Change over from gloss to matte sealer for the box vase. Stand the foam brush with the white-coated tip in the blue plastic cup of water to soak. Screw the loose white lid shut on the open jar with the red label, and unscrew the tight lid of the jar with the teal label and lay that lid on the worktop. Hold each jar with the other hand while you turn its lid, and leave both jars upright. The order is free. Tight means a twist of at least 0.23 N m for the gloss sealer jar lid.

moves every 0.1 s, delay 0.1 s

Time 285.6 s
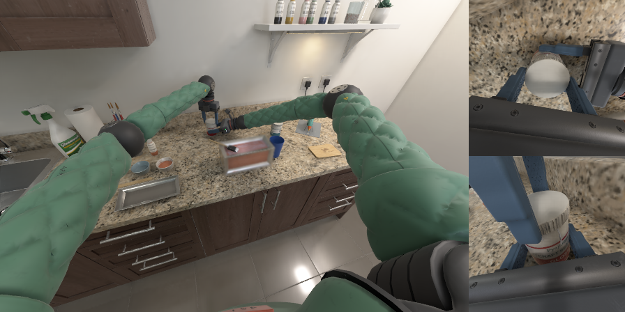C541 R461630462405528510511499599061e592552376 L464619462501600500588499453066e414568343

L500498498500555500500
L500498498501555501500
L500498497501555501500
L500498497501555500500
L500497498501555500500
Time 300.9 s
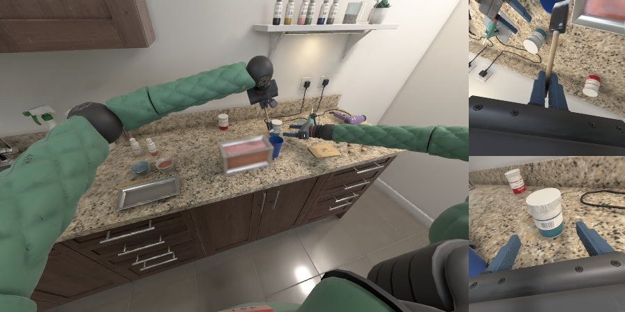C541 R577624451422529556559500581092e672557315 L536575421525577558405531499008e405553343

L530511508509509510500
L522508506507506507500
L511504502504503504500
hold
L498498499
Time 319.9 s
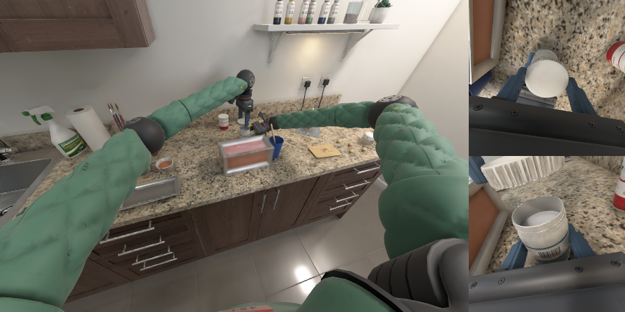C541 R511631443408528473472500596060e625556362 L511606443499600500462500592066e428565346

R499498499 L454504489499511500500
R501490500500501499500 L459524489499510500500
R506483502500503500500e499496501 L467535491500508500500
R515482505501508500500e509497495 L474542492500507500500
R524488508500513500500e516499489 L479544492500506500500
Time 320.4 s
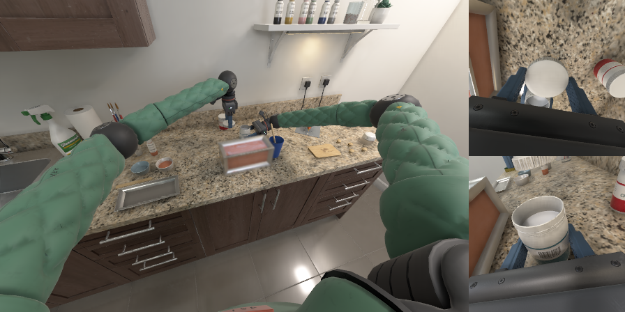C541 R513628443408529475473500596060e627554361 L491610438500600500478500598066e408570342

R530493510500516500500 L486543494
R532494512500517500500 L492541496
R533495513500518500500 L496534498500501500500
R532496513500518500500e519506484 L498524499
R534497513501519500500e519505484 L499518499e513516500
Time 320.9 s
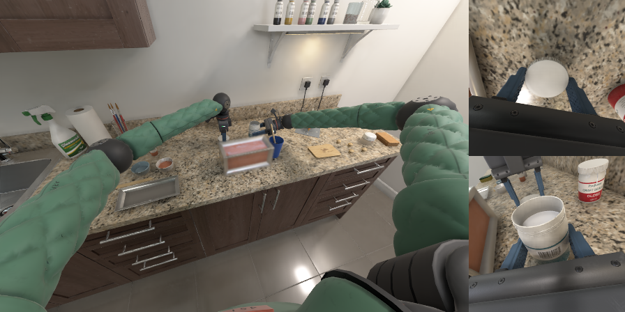C541 R527625449404529500500500600060e641553351 L484632437500600500484500599066e402581339

R534497512501518500500e517506485 L499512498e513514501
R535498512500519500500e516508485 L500506498e513506503
R534498512500518500500e514509487 Le512501503
R535501512500518500500e513511486
R534501512500518500500e511511488 L499498499
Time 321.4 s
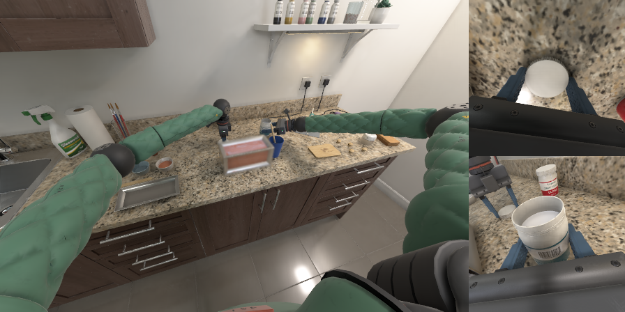C541 R545625457410529532533500594060e654554339 L484638437500600500484500599066e402585338

R531501511500516500500e507510492
R526501509500514500500
R518504505500510500500
R511506502500506500500
R505508501501503500500
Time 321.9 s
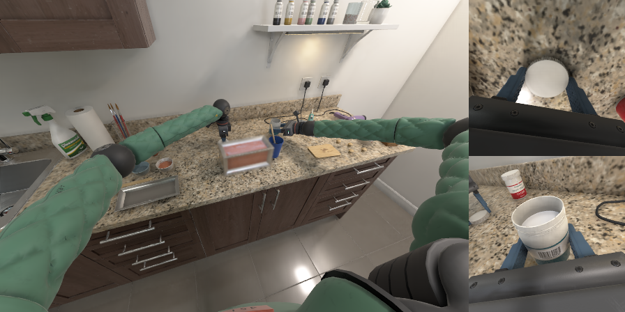C541 R560627462421530554557500582060e661558331 L483639437500600500484500599066e402585338

R501509500
R499506499
R499500498
hold
hold
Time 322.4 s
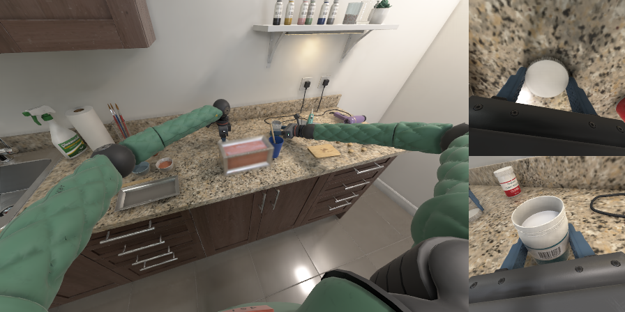C541 R561631463423529556559500581060e661561331 L484639437500600500484500599066e402585339

hold
hold
R499500498500500500520 L500498498500500500514
hold
hold
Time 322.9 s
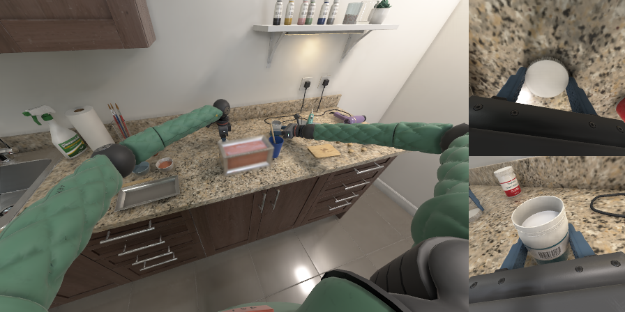C541 R561631463423529556559500581060e661561331 L484639437500600500484500599073e402585339

L499499499
hold
R500497499
R506495494500500500512 L499489498
R517491486 L499473499
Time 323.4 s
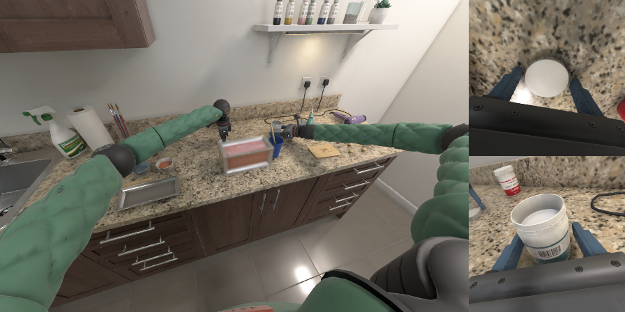C541 R561632463423529556559500581080e661561331 L484639437500600500484500599080e402585338

R529486477 L499457497502500500500
R536481472 L500447493505500499500
R536475471 L498448489510500498500
R533467475 L496455486515500497500
R525466480 L495463483518500496500
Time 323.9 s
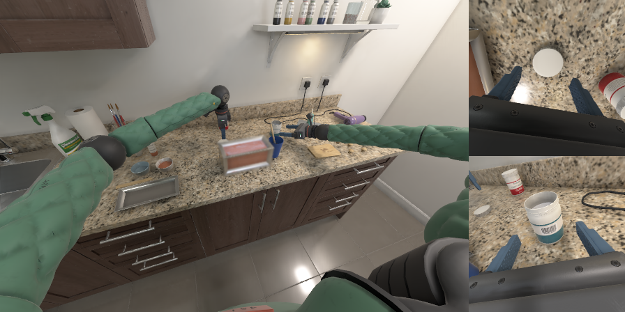C541 R577623451423529557559500581092e673557312 L483616434501599510484490598080e391575337

R517470486 L495464483518500496500
R510479492 L496467485517500496500
R505490496 L498472487514500497500
L499483491508500498500
R500498499 L499491495503500499500
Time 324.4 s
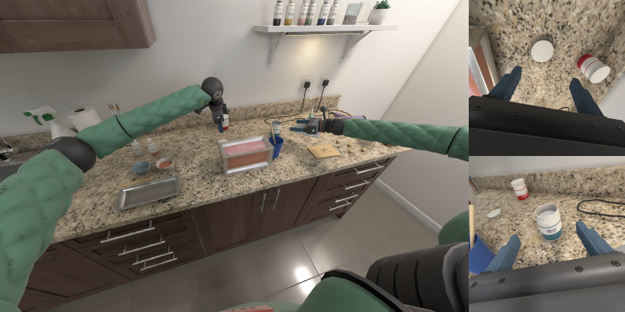C541 R584613447423529556559500581092e678556306 L482602428507593537483464592080e379574332

hold
hold
R499497498 L499499498
hold
hold
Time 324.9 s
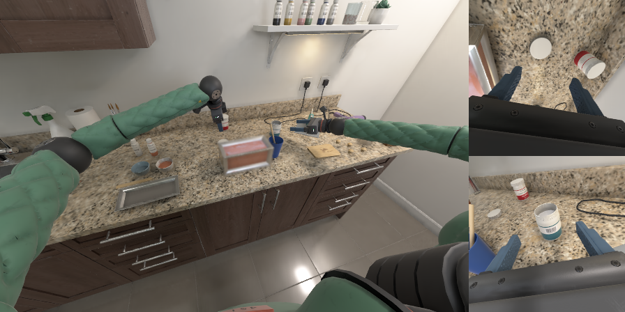C541 R584613446423529556559500581092e678556306 L481600427508592540482462591080e377573331

R499496498 L499499498
hold
hold
L499498499
hold
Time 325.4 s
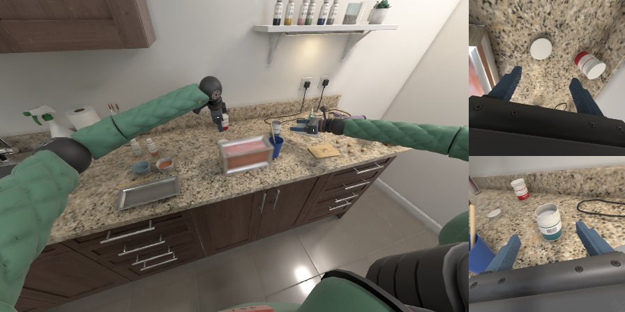C541 R584613446423529556559500581092e678556305 L481600427508592539482462591080e377574331

hold
hold
hold
hold
hold
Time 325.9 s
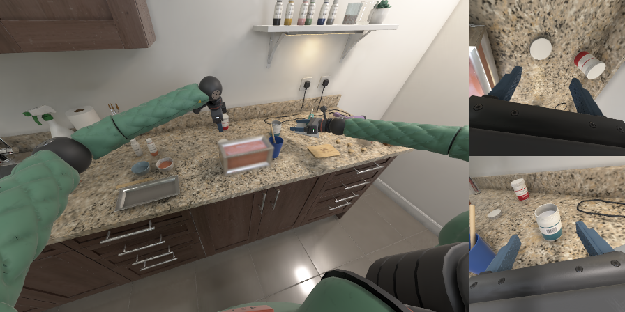C541 R584613446423529556559500581092e678556305 L481600427508592539483462591080e377574331

hold
hold
hold
hold
hold
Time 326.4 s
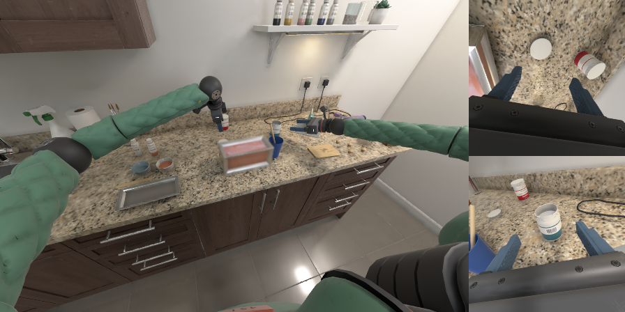C541 R584613446423529556559500581092e678556305 L481600427508592539483462591080e377574331

hold
hold
hold
hold
hold
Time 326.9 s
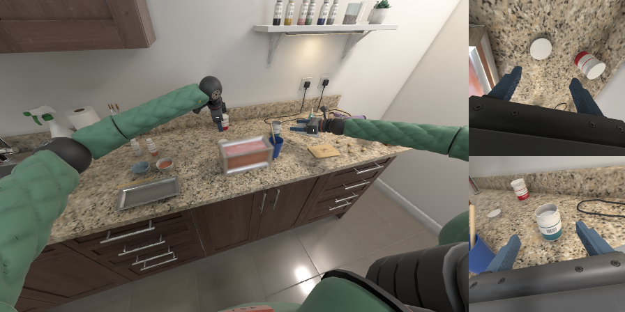C541 R584613446423529556559500581092e678556305 L481600427508592539483462591080e377574331

done
